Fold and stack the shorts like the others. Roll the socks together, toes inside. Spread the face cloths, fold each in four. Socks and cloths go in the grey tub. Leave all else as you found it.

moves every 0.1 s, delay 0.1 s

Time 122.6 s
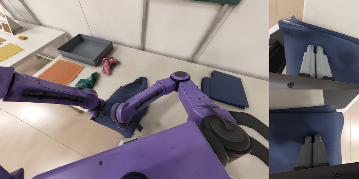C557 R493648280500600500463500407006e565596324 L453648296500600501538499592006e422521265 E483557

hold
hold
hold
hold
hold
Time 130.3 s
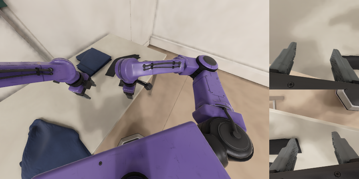C557 R502614318504598517479517404070e582574322 L442614318504598517521482596070e410515242 E483557

B433500500
B430500500
B428500500
B429500500
B432500500
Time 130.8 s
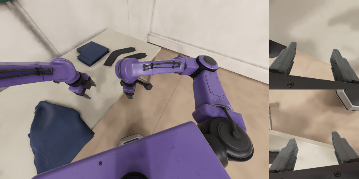C557 R502614318504598517479518404070e582574322 L442614318504598517521482596070e410515242 E483557

L500500501 B437500500
B444500500
B452500500
B462500500
B473500500
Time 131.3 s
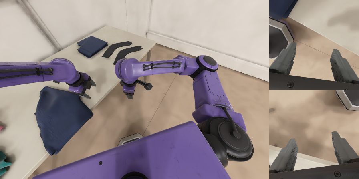C557 R502614319504598517479518404070e581574325 L442614319504598518521482596070e409515244 E483557

B484500500
B494500502
B498500510
B498500523
B496500537
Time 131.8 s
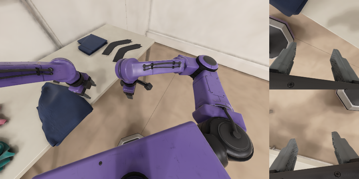C557 R502614318504598517479517404070e581574324 L442614318504598517521482596070e409515244 E483557

L499499497 B495500549
R499499498 B493500560
L498500499 B492500569
R499500500 B491500575
B490499579
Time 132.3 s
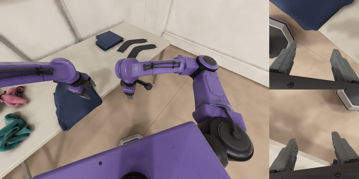C557 R502614318504598517479517404070e578574327 L442614318504598517521482596070e408515241 E483557

B490499582
B490499582
B490499579
B491500575
B492500568
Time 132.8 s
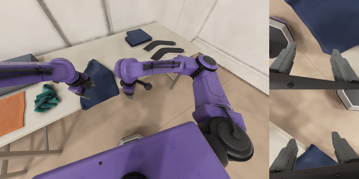C557 R502614318504598517479518404070e578574327 L442614318504598517521482596070e408515242 E483557

B493500559
B494500548
L501500500 B495500536
B497500523
R502500501 L502500501 B499500510
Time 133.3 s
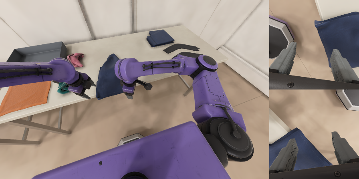C557 R502614318504598517479518404070e581574326 L442614318504598518521482596070e409515245 E483557

hold
hold
hold
hold
hold
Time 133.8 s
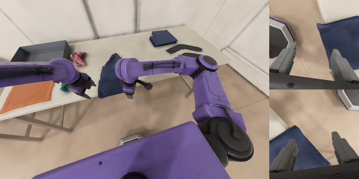C557 R502614318504598517479518404070e581574325 L442614318504598517521482596070e409515245 E483557

E508494
E529480
E555463
E569454
E561460
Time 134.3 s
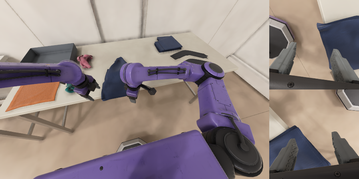C552 R513616317506598517467518407070e592575314 L453616324506598517533482593070e411517256 E490552

hold
hold
hold
hold
hold
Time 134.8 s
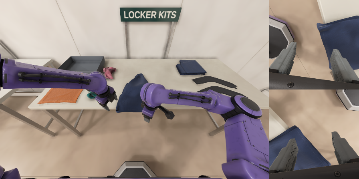C545 R528618313509598515452518414070e605578297 L470618331509598516549482586070e417519270 E500546

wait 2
R500502502504497499500 L501502500503497499500
R500504504507494498503 L503504500507494498503
R500507506510492497500 L504506499510492497500
R500508507511491497500 L505508499511491497500
R500509508511491497500 L506509500511491497500
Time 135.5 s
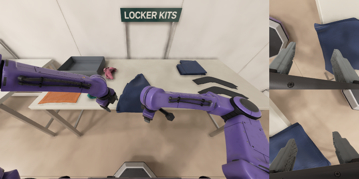C545 R527620315510596525459527413073e605580297 L472620330510596525541473587073e421516268 E500546

R500510510511491497500 L506511500511491497500
R500512511511491497500e499520498 L507511500511491497500
R500513511511491497503 L507512500511491497500
R500513511511491497500 L507513500511491497503
R500513510511492498500 L507513500511492497500
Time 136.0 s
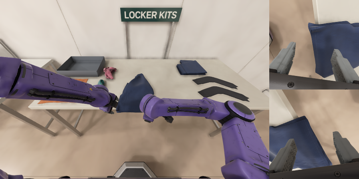C545 R527625320509590542473543414076e605586296 L475625331509590543527457586076e442509263 E500546

R500509507508494498500 L504509500508494498500
hold
R500501501
L499501500
Le494498504
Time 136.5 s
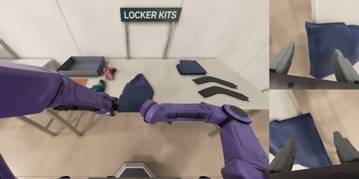C545 R527627321509587548477548415076e606590295 L475627331508587548523452584076e460509258 E500546

Le484498508
Le468498514
Le452501519
Le442506522
Le437511523
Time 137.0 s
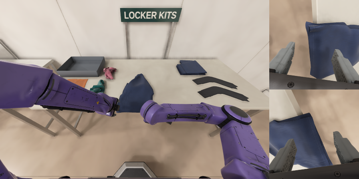C545 R527627321509588548477548415076e606590295 L475627331508588548523452584076e447510264 E500546

Le436517523
Le437523523
R500500500 Le440528522
R500504503502498500500 L501503500502498499500e460525519
R499509506506495499503 L503508500506495498500e484518517
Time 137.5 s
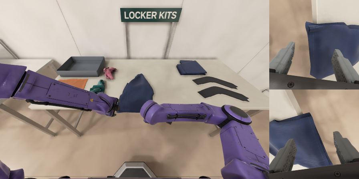C545 R527627321508587548477549416076e606591294 L475627331508587548523452584076e422519273 E500546

R500513509509493498500 L505513500509493498500e503512518
R501515510511492497500 L507515500511491497503
R501515510511491497500e505521489 L507515501511491497500
R500515510511491497500e506520488 L506515501511491497500
R499515509511491497500 L504515501511491497500
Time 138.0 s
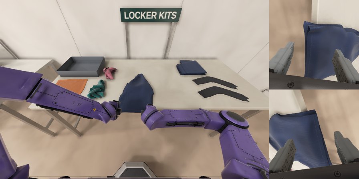C545 R527633325505580560489560421079e608599291 L477633331505580560512440579079e425524281 E500546

R500515508511491497500 L504515500511491496500
R500515507512492497500 L504515500512492497500
R501515506513494498500 L503515500513494497500
R500515506514496499500 L502515500514497498500
R500516506514498499500 L501516501514499499500
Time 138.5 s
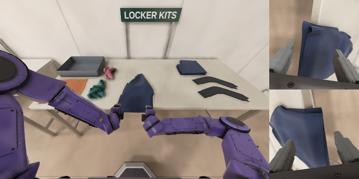C545 R527640329501566575499575434079e610602287 L479640331501566575501425566079e431532290 E500546

R500518505514499499500 L501517501514499499500
R500518505514500500500 L501518501514500500500
R500518504514500500500e498513494 L502518501515500500500
R500517504515500500500e496510497 L501517502515500500500
R500516503515500500500e494505502 L501516501515500499500
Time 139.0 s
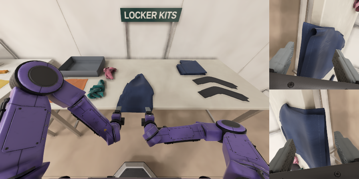C545 R527647331502552586499586448079e610607285 L479647332501552586501414552079e440545299 E500546

R499515503515499500500e491499508 L501515501515500499500
R499512502514499500500e490497510 L500513501515500500500
R500510502514500499500e488497511 L500510501514500500500
R500506501511500500500e490498508 L500506500511500500500
hold
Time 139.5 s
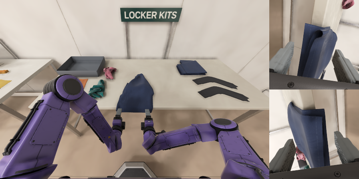C545 R527652331501533594500594467079e605606288 L479652332501533594500406533079e445560305 E500546

R500501500503500500500
hold
hold
hold
R500508511500500500515e494491509 L500509511501500500515
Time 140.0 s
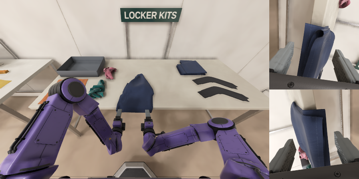C545 R527652332501531595500595469079e605607289 L480652332501531595500405531079e445562305 E500546

R500515521e487483517 L501516521
R501515530e484475522 L501516529
R501509531e484473521 L501509530500501500500
R501503529e487472518 L501503529
R501500527e486471517 L501500527
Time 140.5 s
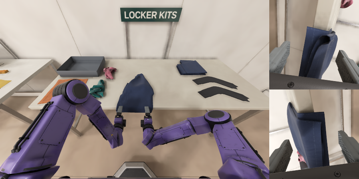C545 R527656343501530595499595470094e599598296 L480656343501530595500405530094e448563305 E500546

R501499527e485472515 L501499527
R500499526e484474514 L501499526
R500500524e487477511 L500500524
R500500520e487481509 L500500520
R500499515e489484507 L500499515
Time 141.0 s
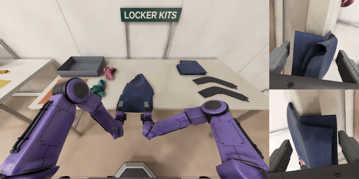C545 R527656352501531595499595469094e593588301 L480656353502530595501405530094e449561305 E500546

R501499511e492487505 L500499511
R500500506
L500500503
hold
R500500500
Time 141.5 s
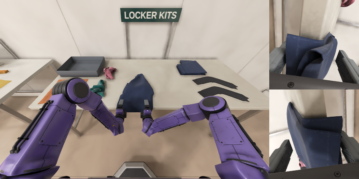C545 R527656355501531595500595469094e591585303 L480656356502530595501405530094e449561305 E500546

hold
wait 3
R500498497 L500498497
R500495495 L500496495
R500493492 L500493492
R500491491500500500495 L500491491500500500495
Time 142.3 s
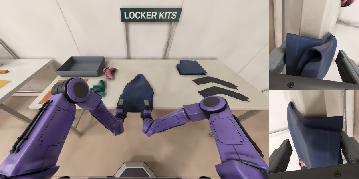C545 R527655354501531595500595469094e591585302 L480655355502531595501405530094e449560304 E500546

R500492491 L500491491
R500492492500500500493 L500492491500500500493
R500493492 L499493492
R500493492500500500493 L499494492500500500493
R499493493 L499494493
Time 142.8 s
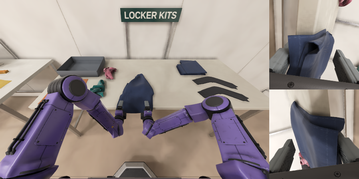C546 R528652350501531595500595469075e593584301 L480653350502531595500405531076e448558303 E500546

R499493493500500500491 L500491493501500501490
R500493493 L500490492
R500494494500500500491 L500493494500500501491
R500495497 L500495496
R500495497500500500491 L500495497500500500491
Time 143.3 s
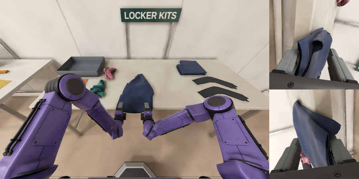C545 R527650348501531595500595469057e594583302 L480650349502531595501405531057e448555303 E500546

R500495497 L500496497
R500496497 L500496497
hold
hold
R500500500
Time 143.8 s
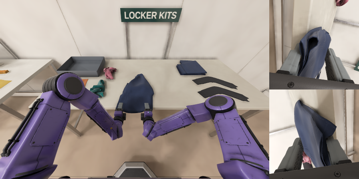C545 R527648347501531595500595469048e595582301 L480648348502530595501405530048e447554303 E500546

hold
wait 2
R500501499500500500492 L500501500500500500492
R500502499500500500484 L500502500500500500484
R500503499 L500503499
R500504499500500500492 L500504498500500500492
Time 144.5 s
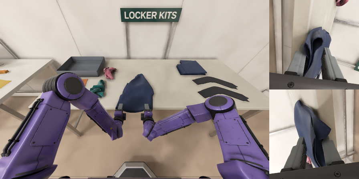C545 R527649347501531595500595469032e595583301 L480649348502530595501405530032e447555303 E500546

R500504499 L500504498
R500505498500500500492 L500505498500500500492
R500504498 L500504499
R500504498500500500492 L500504499500500500492
R500503499 L500503499
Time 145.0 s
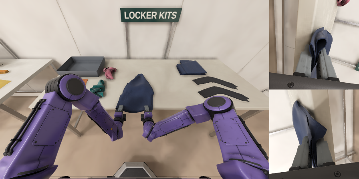C545 R527651346501531595500595469009e594584302 L480651347502530595501405530009e448557304 E500546

R500503499 L500503499
hold
hold
L500501500500500500496
R500500499500500500495
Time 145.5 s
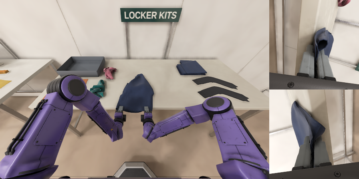C545 R527652346501531595500595469009e594584302 L480652347502530595501405530008e448557304 E500546

R500501499500500500495 L500501499
hold
hold
hold
R500500500
hold
